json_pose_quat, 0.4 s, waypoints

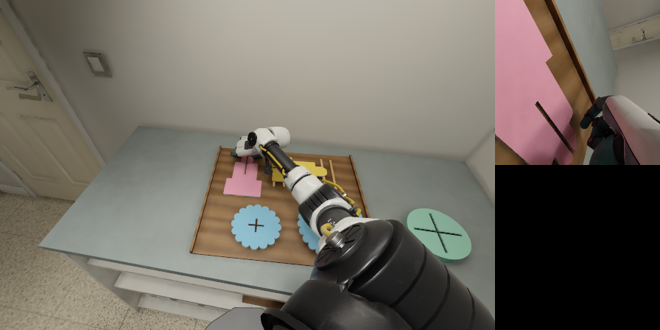R 542 -552 22, 32 -40 -86, 78 63 0, 35, tips 15 13 111, 15 81 112, 6 44 74, -10 40 66, -21 39 60. Base. Head -45 45. Camera 51 -64 678, 50 -50 -71, -71 -71 0
{"arm": {"position": [0.542, -0.552, 0.022], "rotation": [0.238, 0.414, 0.871, -0.116], "gripper": 0.035, "thumb": [0.015, 0.013, 0.111], "index": [0.015, 0.081, 0.112], "middle": [0.006, 0.044, 0.074], "ring": [-0.010, 0.040, 0.066], "little": [-0.021, 0.039, 0.060]}, "base": [0.000, 0.000, 0.000], "head": [-0.784, 0.785]}

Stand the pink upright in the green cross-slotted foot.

{"arm": {"position": [0.546, -0.557, 0.005], "rotation": [0.240, 0.415, 0.870, -0.117], "gripper": 0.032, "thumb": [0.015, 0.016, 0.111], "index": [0.015, 0.078, 0.112], "middle": [0.006, 0.044, 0.073], "ring": [-0.010, 0.040, 0.065], "little": [-0.022, 0.039, 0.061]}, "head": [-0.782, 0.786]}
